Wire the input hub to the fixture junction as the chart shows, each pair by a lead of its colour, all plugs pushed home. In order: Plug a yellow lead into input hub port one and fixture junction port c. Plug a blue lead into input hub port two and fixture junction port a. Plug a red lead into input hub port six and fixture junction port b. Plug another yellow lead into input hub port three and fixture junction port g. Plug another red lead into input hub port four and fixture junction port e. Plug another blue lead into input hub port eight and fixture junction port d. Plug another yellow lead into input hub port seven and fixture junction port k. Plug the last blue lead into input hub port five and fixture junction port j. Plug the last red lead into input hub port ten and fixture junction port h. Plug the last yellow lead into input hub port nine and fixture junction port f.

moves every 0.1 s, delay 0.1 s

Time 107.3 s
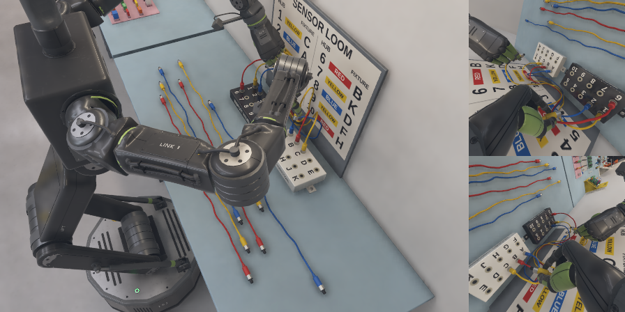C553 R544683422553584507456520588002t519534625i516558626m506544564r490543557l478542552e504631328 L533681476538583542463473589002t519466624i516442626m507455563r490457556l478458551e444621518

R493537498516501501500t500510497i502490497r500501499 L497538500489499488500t500488496i502513495
R497534498513501501500t499507498i501493498 L496534500491499490500t500490497i502511496e494522512
R497530498510501501500i501492498m500499501r500500501e497517494 L496530500493499493500t500491498i502510497e496519508
R497525499506500500500t499506498l501500501 L496525500496500496500t499495498i501506498
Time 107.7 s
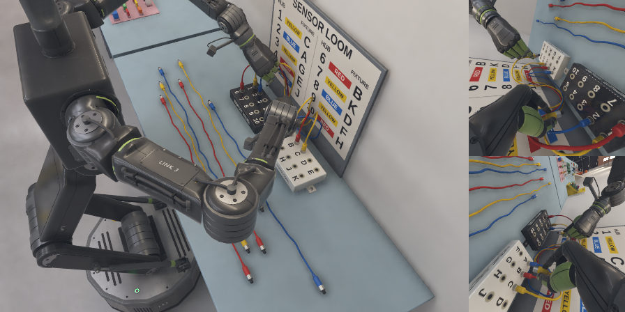C553 R542699422552582524458500591002t519534624i516559626m506545563r490543556l478542551e501641321 L533697475550581530458492590002t520466624i516443626m507455563r490457556l478458551e441631524

R498520500i501492498 L497520501498500498500m500500501r500500501l501500501
R498515501501500500500t499507498m500500501 L498515501t499494498m500500502
R498510500i501493498 L499510501
R498505500 L498505500
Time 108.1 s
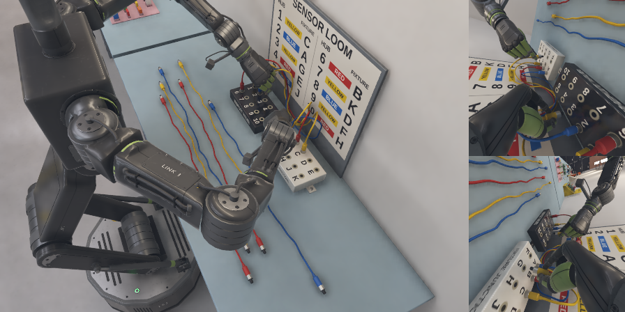C553 R541708422552581527459496591002t519534624i516558626m506544564r490543557l478541552e501644322 L532706475552581528458496590003t519467624i516443625m507455564r490457557l478459552e442637524

R499501500 L498501499
hold
hold
hold
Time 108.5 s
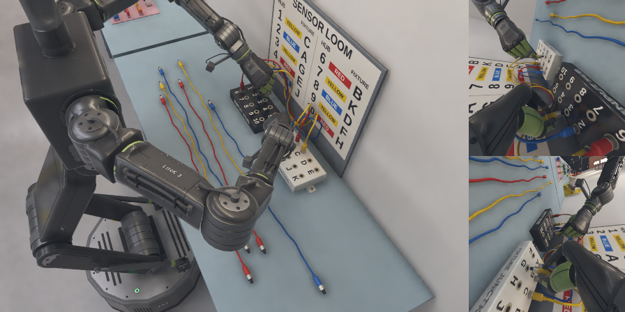C553 R542709422552581527459496591002t519534624i516558626m506544565r490543557l478541552e501645322 L532707475552581528458496591003t519467624i516443625m507455565r490457557l479459552e442637524

hold
R498498502 L498499501
hold
L498499501
hold
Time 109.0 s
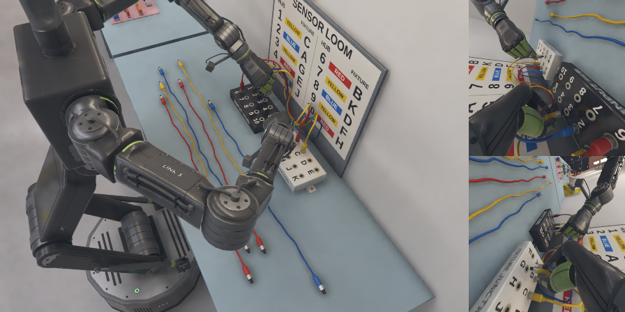C553 R541709422552581527459496591002t519534624i516558626m506544565r490543557l478541552e501645322 L532707475552580528458496591003t519467624i516443625m507455565r490457557l479459552e441637525

hold
R497502501497499498500 L498501500499500499500
R496504500495499497500 L497504499499500498500
R497504501 L497505500
R499502501 L498503501
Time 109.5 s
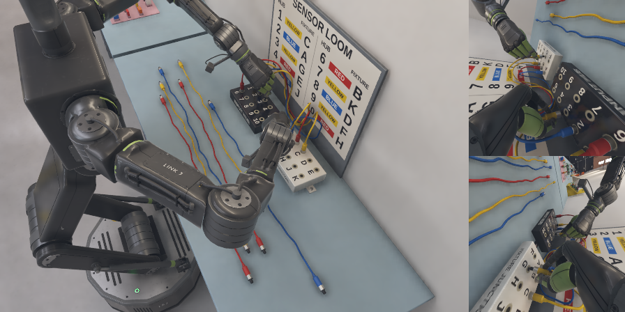C553 R541710422554581525458501591002t519534624i516558626m506544565r490543557l478541552e502644323 L532708475554580527458498591003t519467624i516443625m507455565r490457557l479459552e441639525

R499502500 L499502500
R500502500 L499502500
R501501501 L500501501
R502500502 L501501502
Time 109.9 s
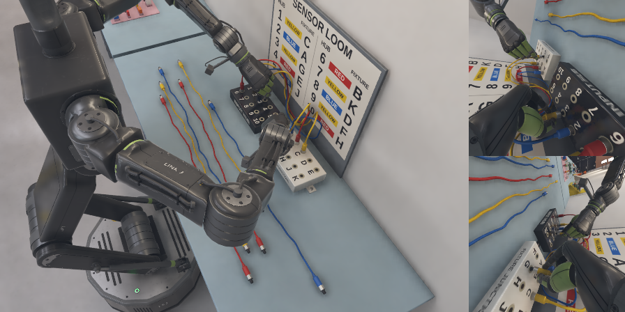C553 R541711422554580524458501591002t519534624i516558626m506544565r490543557l478541552e502644324 L532709475554580527458498591003t519467624i516443625m507455565r490457557l479459552e441640525

R502500502 L502501502
R501500501500500499500
R497501499502500495500 L496501499502500495500
R492502497504500490500 L492502497504500490500
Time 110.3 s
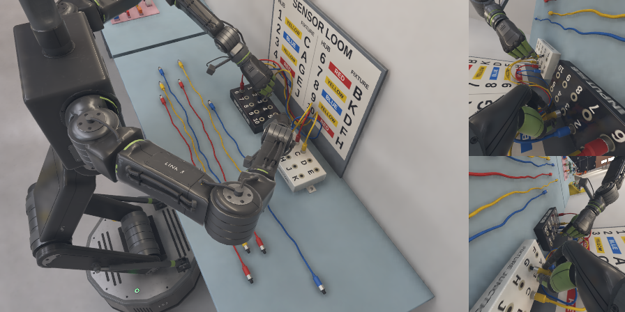C553 R542712423555580525458501591002t519534624i516558626m506544565r490543557l478541552e502645324 L533710476554579528458497591003t519467624i516443625m507455565r490457557l479459552e441642526

R489503496505500488500t500508498i501492497 L490503497505500488500t500493498r500501501
R489503496505500489500t500509498i501490497 L490503498506500489500t501491498i501508498
R494503497504500493500t501511497i502489496m500500499r500500499l500500499 L494503499504500493500t501490497i501510497m500500499r500500499
Rt501512497i502488496 Lt501489497i502511496l500500499
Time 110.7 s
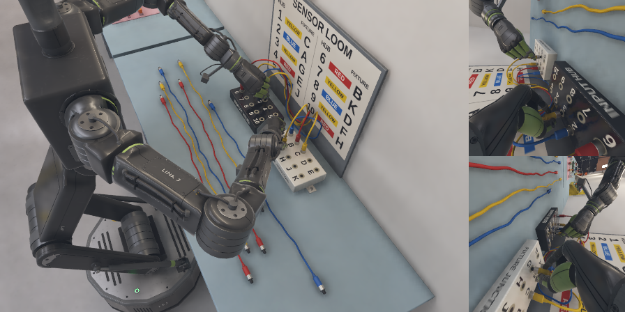C553 R539712421567568530458501591002t518534625i516558626m506544565r490543557l478541552e498650318 L530710475566567533458497591003t518466624i516442626m507455565r490458558l479459552e435654529

Rt501513496i502486495m500501498 L500501501t501488496i502513495m500500498
Rt502515495i503485494 Lt501487496i502514495
Rr500501499
hold
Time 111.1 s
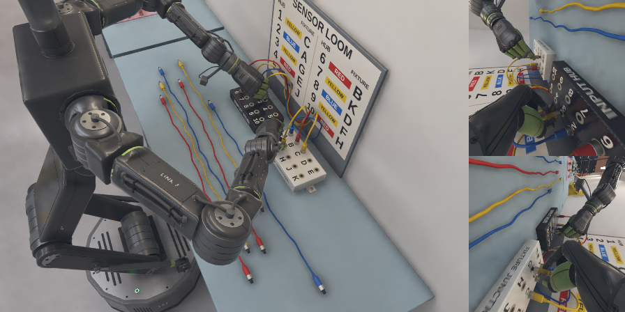C553 R540712421568567531458500591002t518535625i516558626m507545563r490543556l478541551e498651318 L530710475567566533458498591002t519466624i516443625m507455563r490457556l478459551e435655529

R499503500499500500500 L499503501r500499499
R499505500498500500500 L499504501
R499505500 L499505501500500501500
R500505499 L499506502
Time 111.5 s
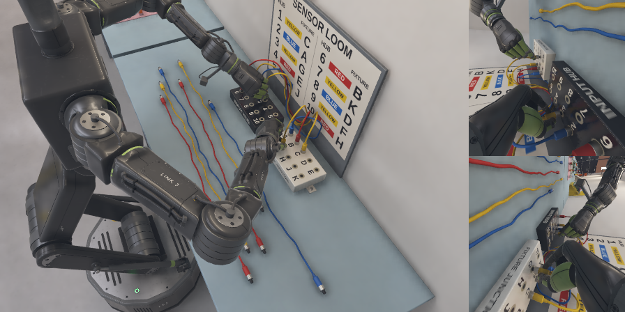C553 R539713422568567531458502591002t518535624i516558626m507545563r490543556l478541551e498651318 L530711475567566533458498591002t518466624i516443626m507455563r490457556l478459551e435655529

R500505499
Lt503487496
hold
hold
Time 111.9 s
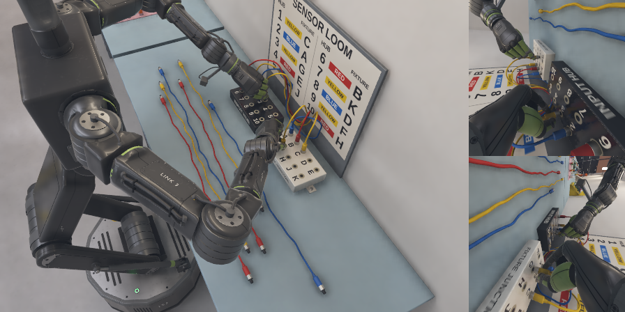C553 R539713422568566531458502591002t518535624i516558626m507545563r490543556l478541551e498651318 L530711475567566533458498591002t518466624i516443626m507455563r490457556l478459551e435655529

R500505499t504522491i504477490 Lt503479492i504521491m500500501r500500501
R500506499t505529487i506470485 L499506502t504472487i506528486
R501508498 L499509503t504471487i506529486
R501511497t505529487 L499512504i506529485m500500499r500500499
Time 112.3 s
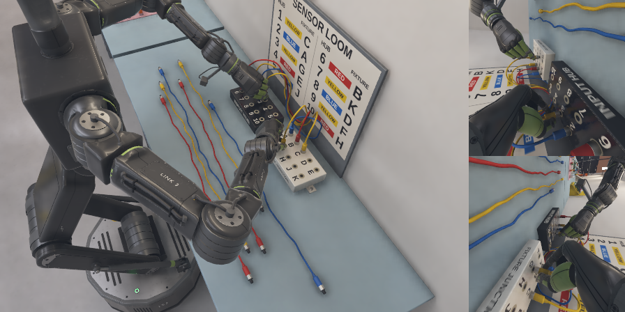C553 R540713421568566531458502591001t518536624i516558625m507545563r490543556l478541551e498651318 L530711475567566533458498591001t519465623i516443625m507455563r490457557l478459551e435655529

R502514497499501502500 L499514505
R502515497 L499515505500499502500
R502512497 L499512505
Rt500529487i506469485
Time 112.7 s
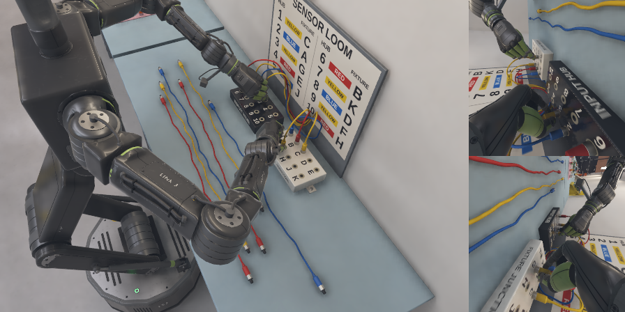C553 R540714421568566531458501591001t518536624i516558625m507545563r490543556l478541551e498652319 L530713475568566533458498591001t518464623i516442626m507455563r490457556l478459551e435657529

hold
hold
R502507499499500501500t502524489i506472487 L499508503t500477491i505527488
R501503500499500500500t501517493i504480492 L499504502500500501500t500484494i504520492
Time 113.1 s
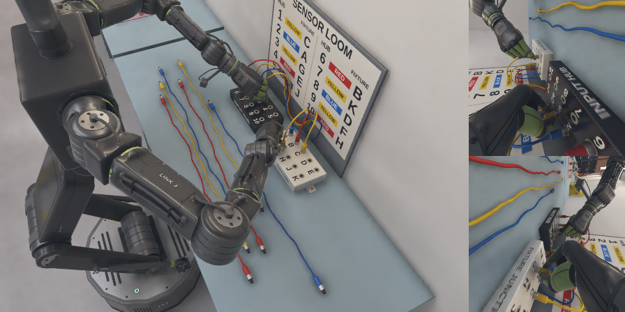C553 R540715421568566531458500591000t516537624i516559626m507545563r490543556l478542551e498652318 L530712475568566533458498591000t518464623i516442626m507455563r490457556l478459551e435657529

R500500501t500506498i501493498 L499501501500500500500t500494498i501507498
R499498501t500499500i500501500 L498499501t500501500i499499500
R498498501500500500500t499497500i499503500 L497500501500500500500t499503500i497497500
Rt499496500i499505500 L498499501t500505500i499496500
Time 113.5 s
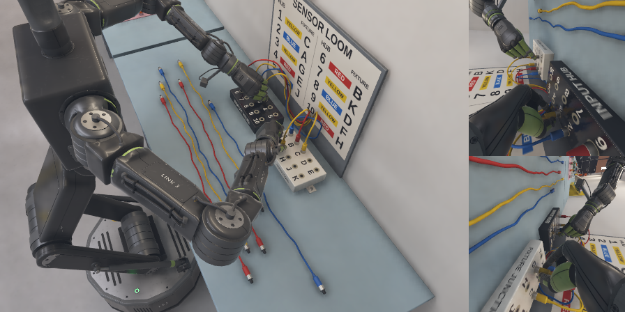C553 R540714421568567531458501591003t517535624i516561626m507545563r490543556l478542551e498652318 L530712475568566533458498591003t518466624i516440626m507455562r490457556l478459551e434657529

R498497500t498492500i499507499m500498504r500498503l500499501 L498497500t498507500i499493499m500501505r500502504l500500503
R497496500i499504499m500499504r500499503l501498505 L497495499t498505501m500501504l500501503
R494494498t499496500m500500506r500498507l500499504 L494493499i500497500m500501508r500502507l501502506
R492490497m500500503r500499504l501499503 L492491497t498501501m500500504r500500504l500501504
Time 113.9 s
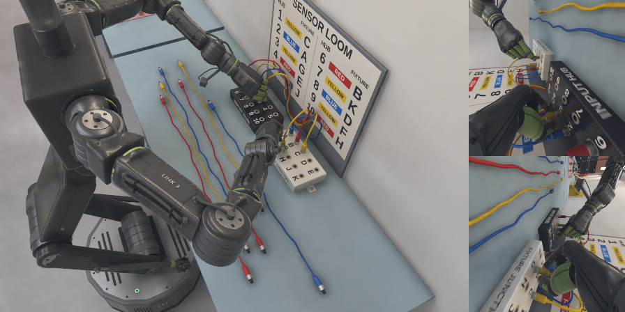C553 R539714421568566531458501591012t515528624i515567625m507544566r490542559l478540554e497652317 L529711475568566533458498591012t517472624i515433625m507456566r490459559l478459554e433656530

R488484495i500499500m500498505r500500502l500500502 L488485494t499500500i500501500r500500504l500500503e498490503
R484480494499500500500m500498504r500500502 L485480493501501500500m499500502l500500502
R483479493496497501500m500499504l500500502 L484478493502504504500r500500502
R484480494492493503500r500500502 L484481495503507509500m500500502r500500502
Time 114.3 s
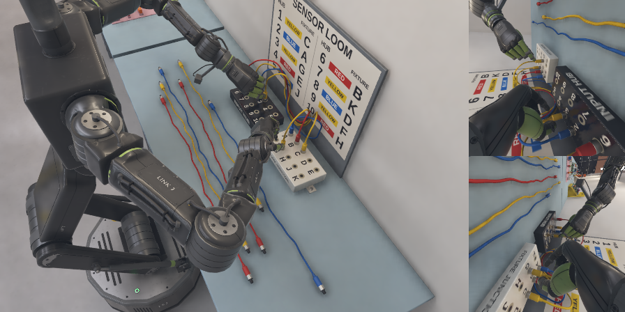C553 R534707418568567531457502590012t515528624i515566625m507542571r490541563l478540556e494648313 L524705472568566532459497591012t515472624i515434626m506457571r490459564l478460558e432649532

R488483495488491505500r500500502l501500502 L488484496504509513500m500500502l500500501
R491487497486490506500m499501501e508478510 L490488499504510515500m500500502r500501501e508468493
R492490497486490507500 L491489502504510514500m500500502e507461489
R492490497486490507500m500501501r500499501l500500501 L490491504504510514500m500500502e506465489
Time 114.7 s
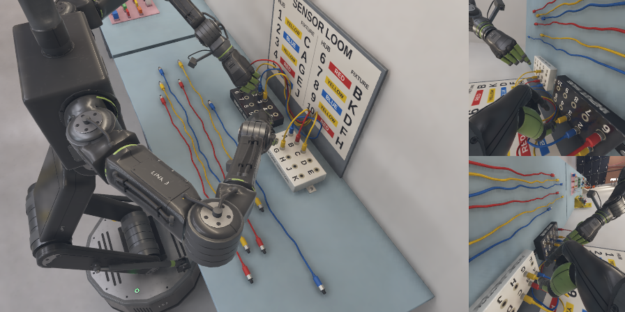C553 R529700416559576527445514582012t515528624i515566625m506543573r490541565l479540559e496639315 L518699471558577528474485595012t515472624i515434626m506457573r490459566l478460559e435631529

R491490495486489506500 L488489506505510514500l501501501
R490490495487489506500 L483491506504511515500
R491491494486490506500 L480491511504512515500
R490492493485490506500e510487517 L477493515504512515500
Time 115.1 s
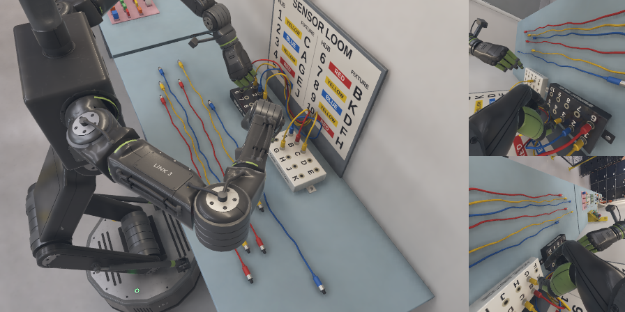C553 R525697413547586519430523568012t515528624i515566625m507543574r490540566l478540559e500635320 L512696473545586525494475597012t515472624i515434626m506457574r490460566l479461560e435626528

R490492492486489506500e509487517 L474493518504511515500
R489494490486489506500 L471494520504511515500
R488495488486490507500 L468494523505511515500
R488494488486490506500 L467495525505510515500e492496504
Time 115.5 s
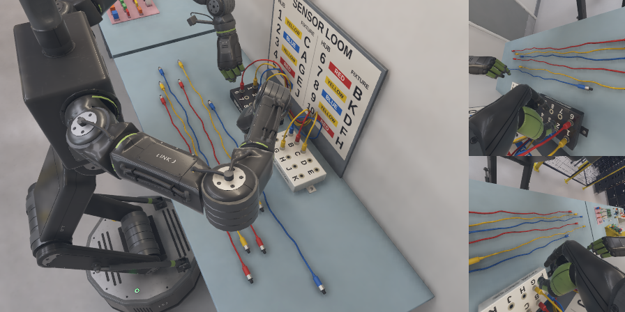C553 R520695408536593506418529549012t515528624i515566625m507543574r490540566l478540559e503630326 L500693481530592524517470594012t515472624i515434626m506457574r490460566l479461560e431626530

R488495488486490506500 L466495527505510515500e492496504
R487496488485490506500 L465496529505511515500e492497504
R487496488485489506500 L464497529505511515500e491496504
R487496488486489506500 L464497529506511515500
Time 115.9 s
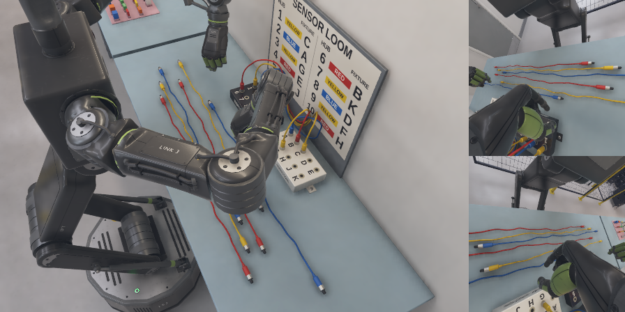C553 R515693402528596491409529529012t515528624i515566625m507543574r490540566l478540559e506627333 L485692493513595527539470587012t515472624i515434626m506457574r490460566l479461560e426624533

R488497488486490506500 L465498528506511515500
R489498488486490506500 L466498526505510515500
R489499488486489506500 L467500525506510515500
R489500489486489506500 L469501524506511515500e499498500
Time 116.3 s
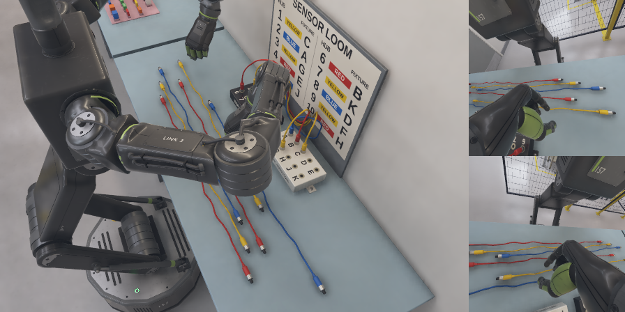C553 R510692397522594475403524508012t515528624i515566625m507543574r490540566l478540559e508626340 L470691505497595533559475577012t515472624i515434626m506457574r490460566l479461560e422625535

R490502491486490506500 L472502522506511516500e503494497
R491504491486490506500 L475503520506511515500e505498497
R491505492486489506500 L477505518506511515500e507502497
R491506492486489506500 L478507516505511515500e508504497
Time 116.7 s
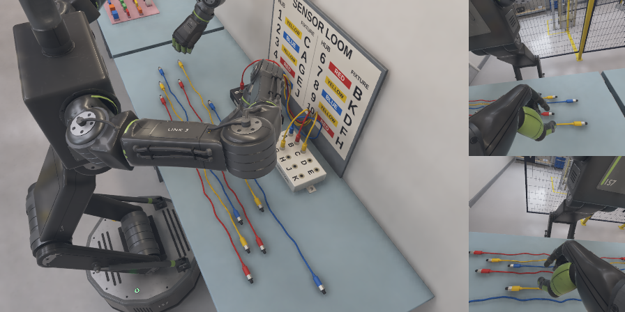C553 R506693392518589459402515488012t515528624i515566625m507543574r490540566l478540559e511626349 L458692515483589542575485564012t515472624i515434626m506457574r490460566l479461560e423624534

R492507493486490506500 L480507514505511514500
R493508494486490506500 L481508513505511514500
R493510493486489505500e504508527 L480510514505511515500
R492512492487489505500e503509525 L478512515505510514500
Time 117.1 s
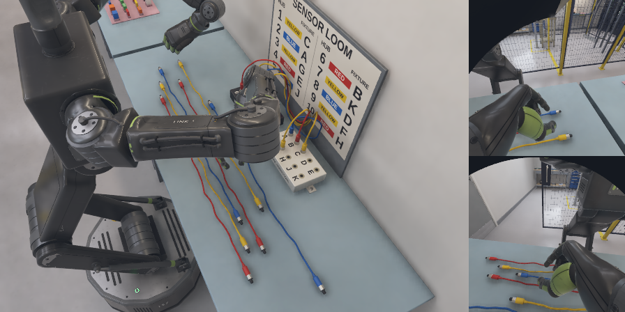C553 R503697389518581444405501470012t515528624i515566625m507543574r490540566l478540559e513630360 L449696522472581552587499549012t515472624i515434626m506457574r490460566l479461560e427627533

R491512492491493504500 L478512515504507510500
R492511492495496502500 L479511514502504505500
R495506494 L487506508501502502500
R497502498
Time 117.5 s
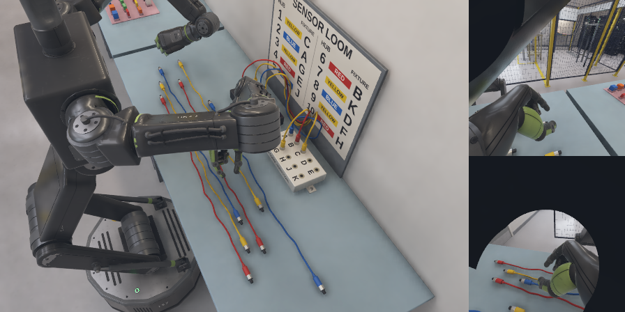C553 R500702385521574436408492461012t515528624i515566625m507543574r490540566l478540559e514633364 L440701529467575558591508541012t515472624i515434626m506457574r490460566l479461560e425630535

L499499499
L500499499
hold
hold
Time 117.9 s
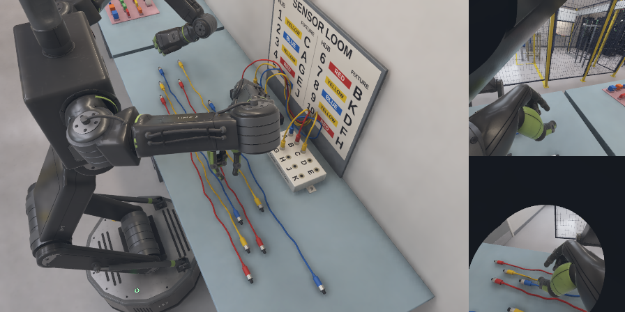C553 R500702385521574436408492461012t515528624i515566625m507543574r490540566l478540559e514633364 L440701529467574558591508541012t515472624i515434626m506457574r490460566l479461560e425630535

R499499498
L500499498
R500499498
hold
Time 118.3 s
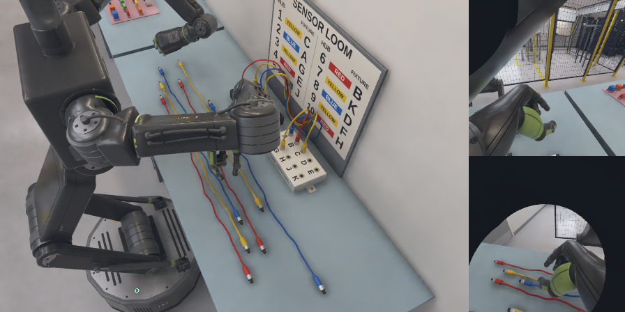C553 R500702385521574437408492461012t515528624i515566625m507543574r490540566l478540559e514633364 L440701529467574558591508541012t515472624i515434626m506457574r490460566l479461560e425630535

hold
hold
B500497500
B502487500
R500500498 B504473500
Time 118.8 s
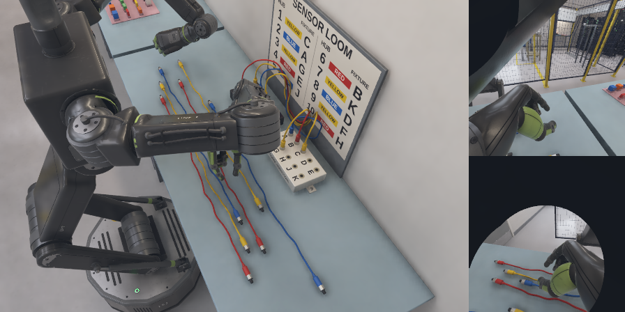C553 R500702384521574436408493461012t515528624i515566625m507543574r490540566l478540559e515633362 L440701528467574558591508541012t515472624i515434626m506457574r490460566l479461560e426630533

R502501495500500501500 B506461500
B507452499
B507448499
B506449500
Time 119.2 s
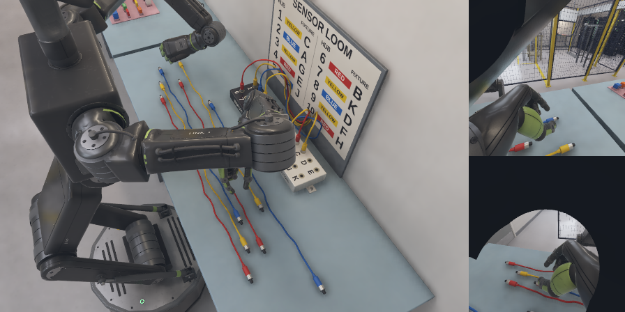C553 R510702368520574436408492461012t515528624i515566625m507543574r490540566l478540559e526634344 L451701512467574558591508541012t515472624i515434626m506457574r490460566l479461560e438630516

B506458500
B504469500
B502483500
R497498504
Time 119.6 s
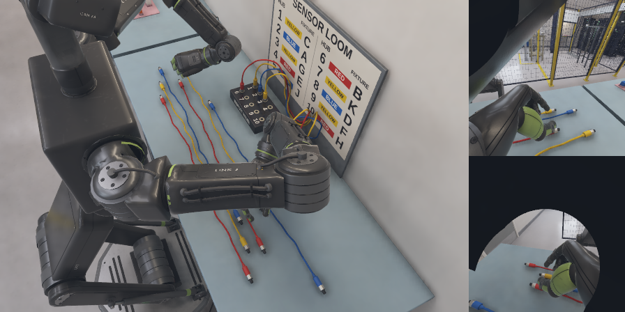C553 R520702353520575436408492461012t515528624i515566625m507543574r490540566l478540559e533633333 L460701497467574559591508541012t515472624i515434626m506457574r490460566l479461560e444630504

hold
hold
hold
hold
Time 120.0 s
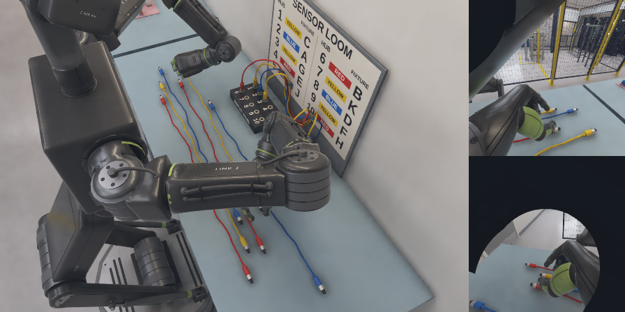C553 R519702355520574436408492461012t515528624i515566625m507543574r490540566l478540559e533634333 L459701499467574558591508541012t515472624i515434626m506457574r490460566l479461560e444630504

hold
hold
hold
hold
